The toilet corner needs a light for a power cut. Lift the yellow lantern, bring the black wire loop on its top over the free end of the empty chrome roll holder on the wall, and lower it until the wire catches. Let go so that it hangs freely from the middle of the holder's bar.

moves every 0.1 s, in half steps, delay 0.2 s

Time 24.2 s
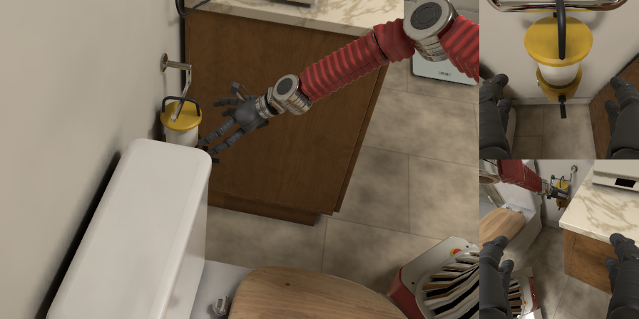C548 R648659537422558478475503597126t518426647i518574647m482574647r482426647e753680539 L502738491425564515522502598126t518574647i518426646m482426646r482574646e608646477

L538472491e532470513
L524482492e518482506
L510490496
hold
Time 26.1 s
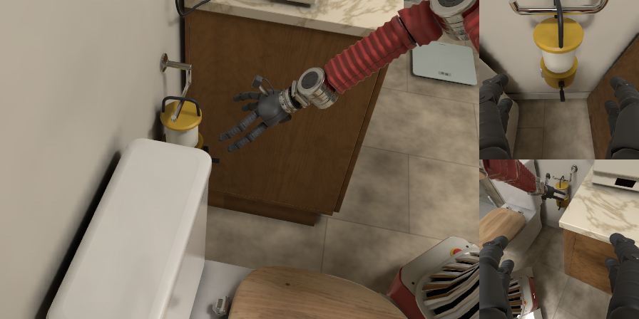C548 R648659537422558478475503597126t518426647i518574647m482574647r482426647e753680539 L511733490425564515522503598126t518574647i518426646m482426646r482574646e616640481

hold
hold
hold
hold
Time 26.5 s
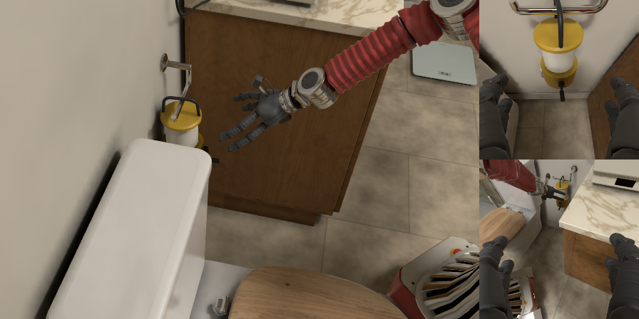C548 R648659537422558478475503597126t518426647i518574647m482574647r482426647e753680539 L511733490425564515522503598126t518574647i518426646m482426646r482574646e616640481

done
